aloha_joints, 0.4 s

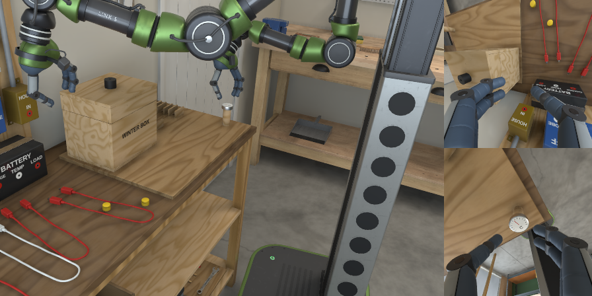R joints 2 -10 112 38 -84 134, 402 -144 133, -18 14 -97, -63 -77 1, 51, tips 0 -35 145, 12 33 147, -12 33 146. L joints 21 42 65 -9 -93 -127, 676 406 272, -2 -42 -91, 29 87 -41, 41, tips 0 30 145, 12 -29 146, -12 -28 146. Torso joints 753. Base. Camera 70 1191 642, 22 -86 -47, -96 -28 7
[0.360, 0.729, 1.139, -0.160, -1.616, -2.216, 0.33, 0.000, 0.030, 0.145, 0.012, -0.029, 0.146, -0.012, -0.028, 0.146, 0.030, -0.177, 1.951, 0.661, -1.471, 2.346, 0.40, 0.000, -0.035, 0.145, 0.012, 0.033, 0.147, -0.012, 0.033, 0.146, 0.753, 0.000, 0.000, 0.000]

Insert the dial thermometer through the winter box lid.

[0.359, 0.729, 1.139, -0.160, -1.617, -2.215, 0.32, 0.000, 0.030, 0.145, 0.012, -0.029, 0.146, -0.012, -0.028, 0.147, 0.033, -0.178, 1.922, 0.664, -1.449, 2.325, 0.41, 0.000, -0.035, 0.145, 0.012, 0.034, 0.147, -0.012, 0.034, 0.146, 0.753, 0.000, 0.000, 0.000]
